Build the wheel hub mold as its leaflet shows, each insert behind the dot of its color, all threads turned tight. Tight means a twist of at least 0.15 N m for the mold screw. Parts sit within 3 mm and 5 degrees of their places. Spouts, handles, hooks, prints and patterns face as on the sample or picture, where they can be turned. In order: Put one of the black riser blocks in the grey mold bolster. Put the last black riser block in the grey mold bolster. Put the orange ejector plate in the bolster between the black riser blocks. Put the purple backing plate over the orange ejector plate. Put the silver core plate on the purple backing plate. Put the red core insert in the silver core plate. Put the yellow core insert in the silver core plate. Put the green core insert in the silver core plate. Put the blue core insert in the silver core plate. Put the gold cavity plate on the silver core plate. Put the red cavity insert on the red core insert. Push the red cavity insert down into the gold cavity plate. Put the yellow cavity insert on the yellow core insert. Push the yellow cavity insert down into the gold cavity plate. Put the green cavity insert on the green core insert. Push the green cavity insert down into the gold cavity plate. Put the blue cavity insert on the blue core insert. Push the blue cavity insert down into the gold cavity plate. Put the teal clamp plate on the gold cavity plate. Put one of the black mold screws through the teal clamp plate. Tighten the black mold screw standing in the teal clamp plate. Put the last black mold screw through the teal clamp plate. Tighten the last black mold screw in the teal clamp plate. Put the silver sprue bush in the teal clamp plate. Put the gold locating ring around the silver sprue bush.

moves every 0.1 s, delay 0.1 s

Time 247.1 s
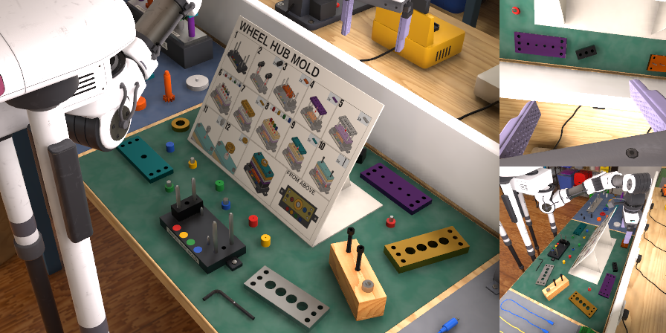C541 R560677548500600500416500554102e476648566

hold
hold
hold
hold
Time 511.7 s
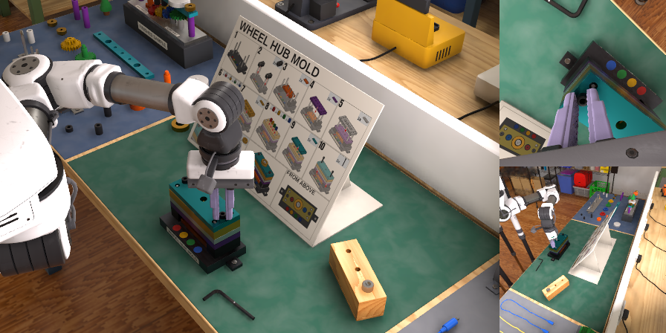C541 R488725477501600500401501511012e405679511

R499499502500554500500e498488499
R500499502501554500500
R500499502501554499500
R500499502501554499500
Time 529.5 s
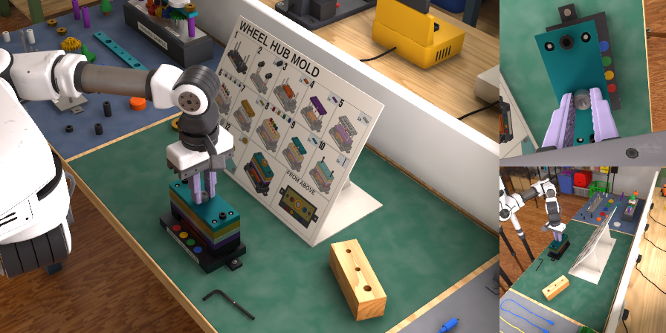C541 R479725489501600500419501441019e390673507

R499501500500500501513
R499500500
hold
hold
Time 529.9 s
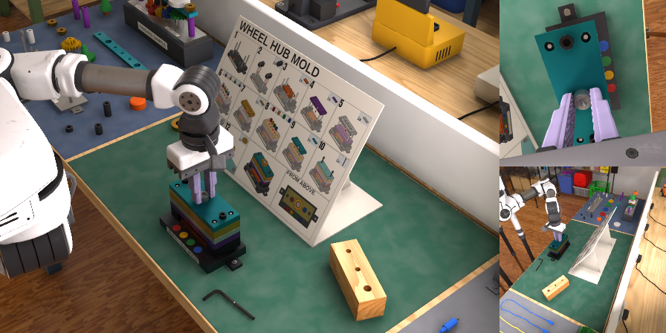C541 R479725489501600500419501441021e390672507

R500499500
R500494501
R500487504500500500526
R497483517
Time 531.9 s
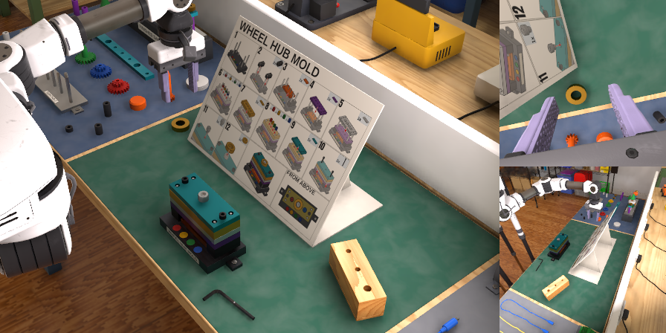C541 R463721568500600499420500440057e395671508

R496539525502500500500
R499530515
R500520506502500499500
R501511501
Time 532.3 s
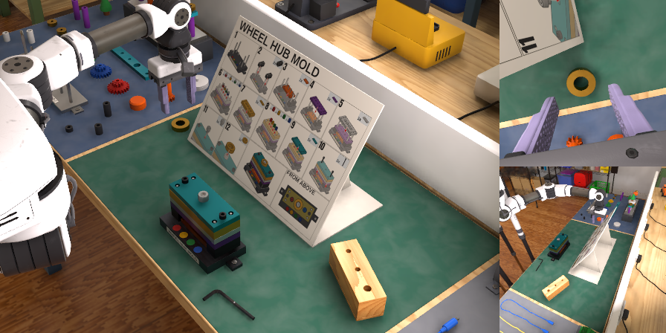C541 R460736579500600500420500440057e400679510

R500504500501500500500
hold
hold
R500504500
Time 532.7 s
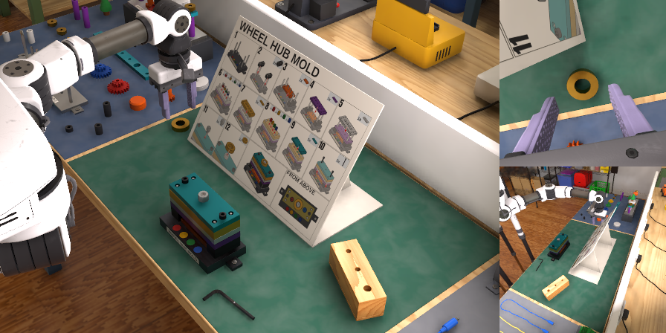C541 R461739579501600501420502440057e400680510

R500510500
R500517500
R500521500
R500519499
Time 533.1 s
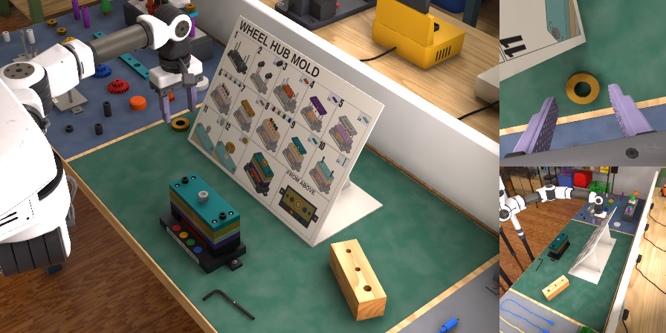C541 R460743579501600502420502440057e400682510

R500513500
R500507500
hold
hold
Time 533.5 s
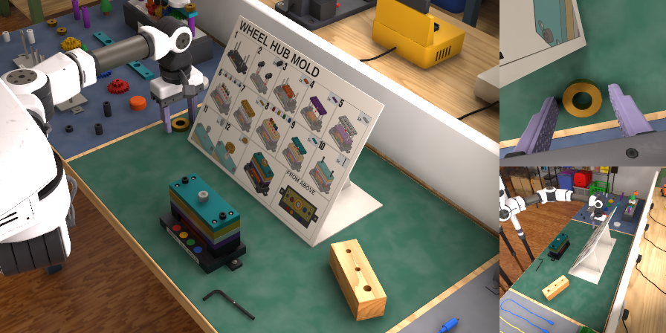C541 R460749579501600501420502440057e400685510

R500500500500500500460
R500500500500500500460
R500500500500500500460
hold
R500499500500500500460
R500499500500500500490
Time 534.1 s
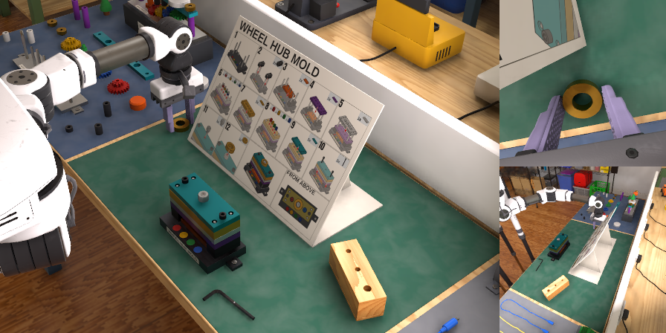C541 R460749579501600501420502440041e400685510

R500500500500500500490
R500500500500500500490
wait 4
R500493500
R500484499
R501471495
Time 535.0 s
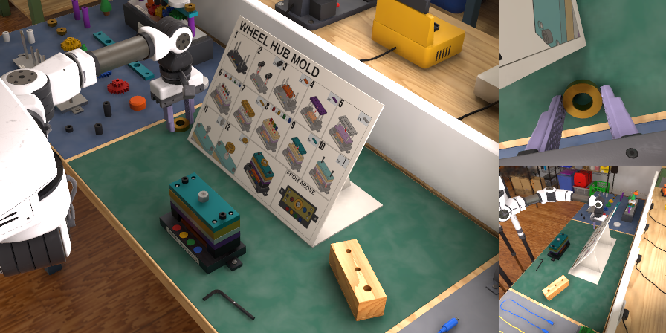C541 R460748579501600501420502440041e400685510

R502461488
R504455477e487481496
R506456467500500501500
R508461459499500501500
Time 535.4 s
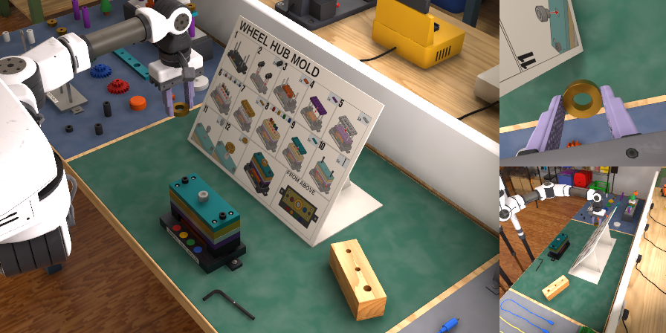C541 R462733574501600502420502440041e396677509

R508464456
R509471452
R510478449
R511488446
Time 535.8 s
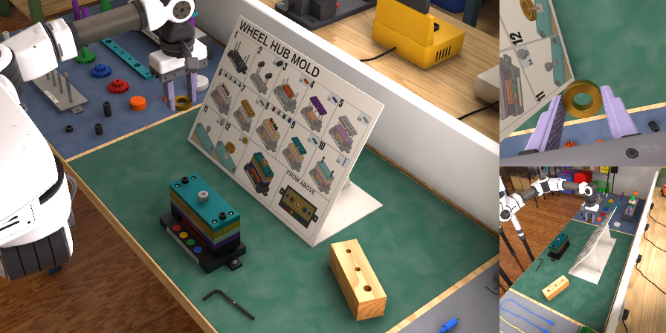C541 R465718555500600502420501440041e389669506

R511494444
R512498443
R512499444
R512499444
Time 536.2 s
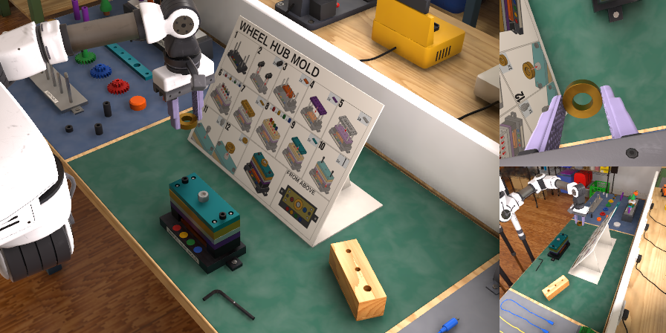C541 R470715529500600501420501440041e384666503

R512499444
R512499443
R512500444
R511503448
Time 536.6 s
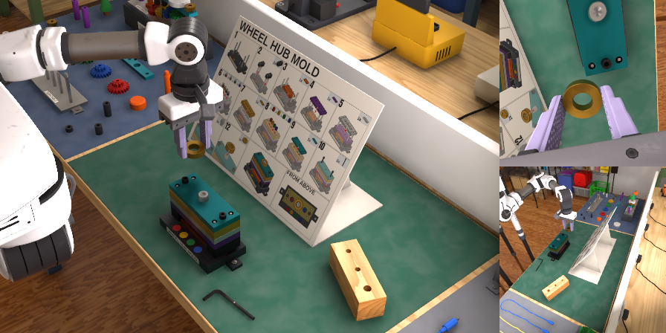C541 R475715508500600501420501440041e384664503

R510507456
R507512472499500499500
R503513488499501499500
R501509498
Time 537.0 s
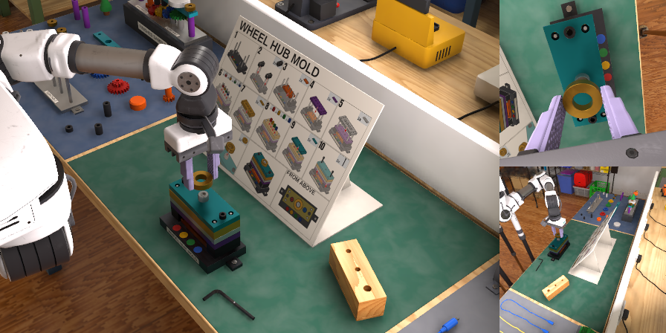C541 R478718490500600500420501440041e389662504

hold
hold
hold
R500500500
R500501500
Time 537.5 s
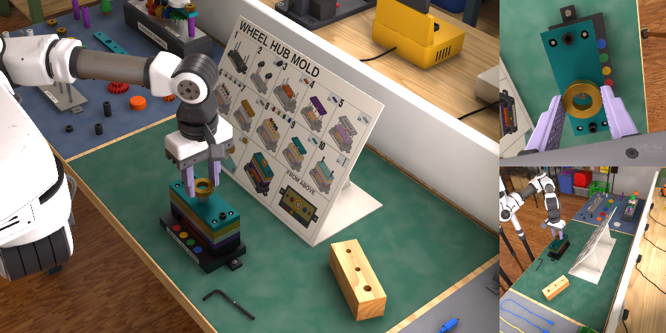C541 R479720490501600500419501441041e389664505

R500503500
R500504500
R501505500
R501505500
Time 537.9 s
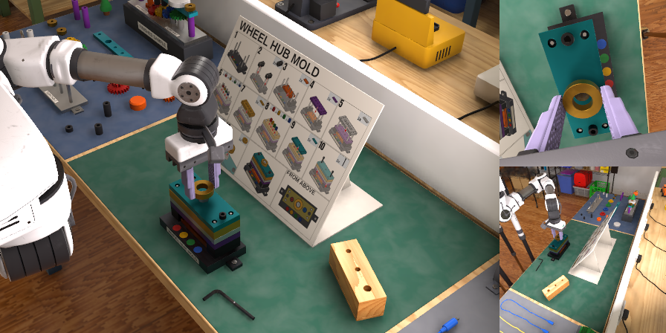C541 R479721490501600500419501441041e389664505

R500504500
R500504500
R500505500
R500505500
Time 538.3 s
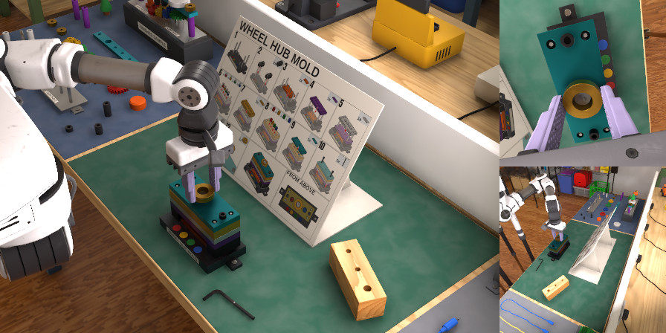C541 R479724490501600500419501441041e389665505

R500504500
R500503500
hold
hold
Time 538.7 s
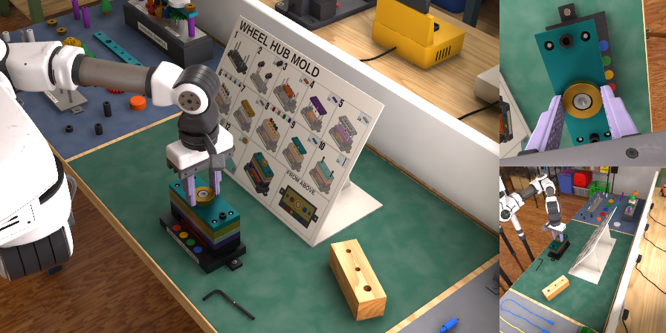C541 R479725490501600500419501441041e389666505

R500501500500500500513
hold
hold
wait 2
R500500500
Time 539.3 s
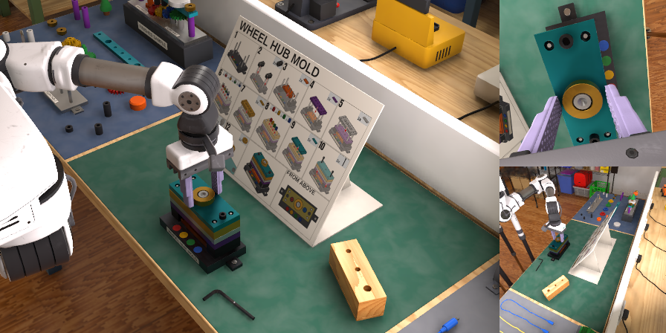C541 R479726490501600500419501441054e389666505

R500499500
R500495500
R500489499500500500536
R502479497
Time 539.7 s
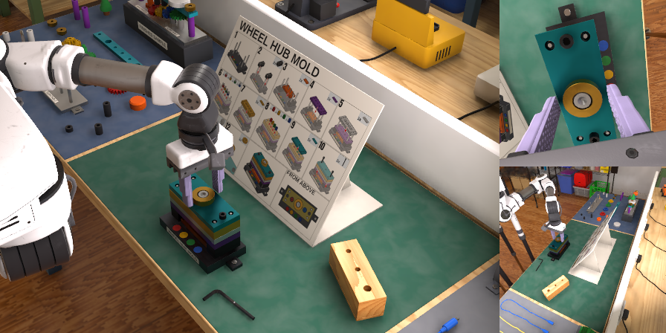C541 R479724489501600500419501441061e389666505

R506472492
R513468484
R518468477
R519472475
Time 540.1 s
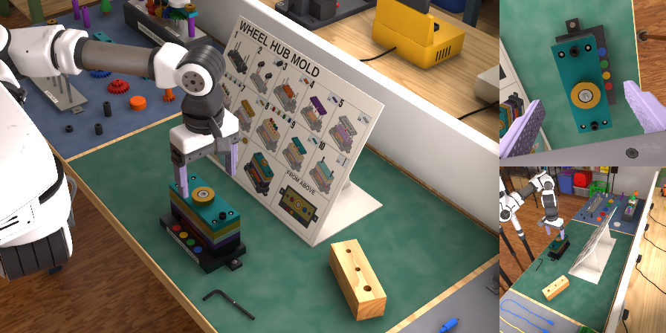C541 R483712485501600500419501441090e392660505

R516478478
R512485484
R507491490
R504495496
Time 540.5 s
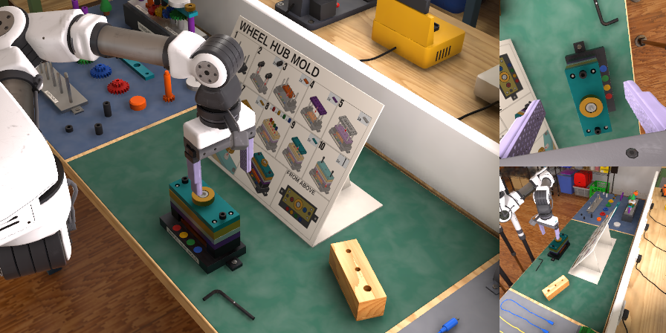C541 R489704476501600500419501441090e402653506

hold
R500500500
hold
hold
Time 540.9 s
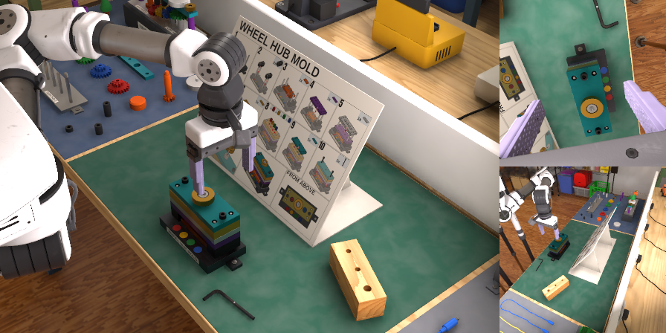C541 R489703476501600500419501441090e403652506

hold
hold
hold
hold
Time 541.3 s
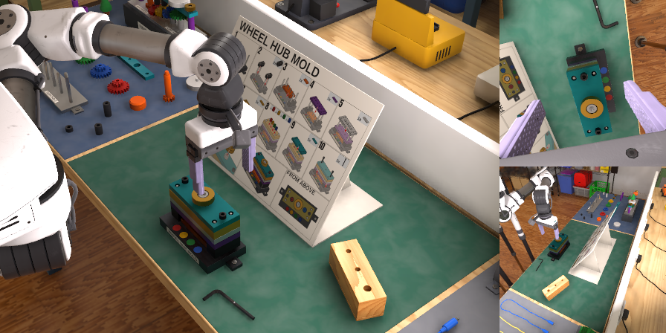C541 R489703476501600500419501441090e403652506

hold
hold
hold
hold
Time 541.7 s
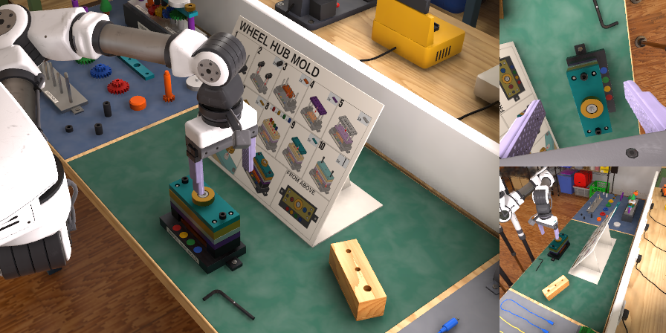C541 R489703476501600500419501441090e403652506

done
